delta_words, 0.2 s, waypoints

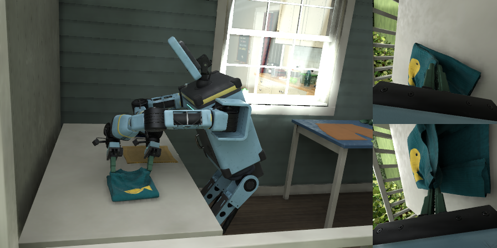R -128 643 1544, 0 70 -72, -31 68 67, 4. L -291 643 1494, 15 72 -68, -26 69 68, 5. Base. Camera 1514, 2 26 97, 100 -8 0

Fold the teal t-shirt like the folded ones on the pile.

R left 4 down 11 away 10 tipnear 5 ccw 1 tipright 1 open 2 L left 4 down 11 away 12 tipnear 5 cw 1 tipright 1 open 2 B500500500
